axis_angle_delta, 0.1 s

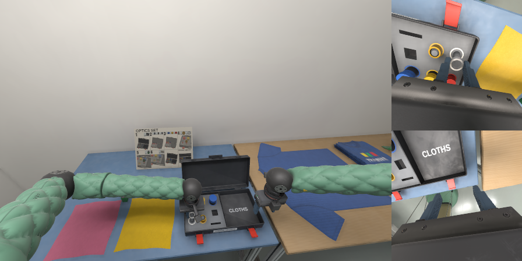R 504 -297 182, 0 0 -100, 13 -99 0, 70. L 521 28 88, 0 1 -100, -13 99 1, 29. Base. Camera 152 -2 836, 83 2 -55, 2 -100 0

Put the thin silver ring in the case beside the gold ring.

right position: 0.0 0.1 0.0
left position: -0.1 -0.1 -0.4; rotation: -0.80 -0.57 -0.19 0.2; gripper: 1.8
base: 0.0 0.0 0.0
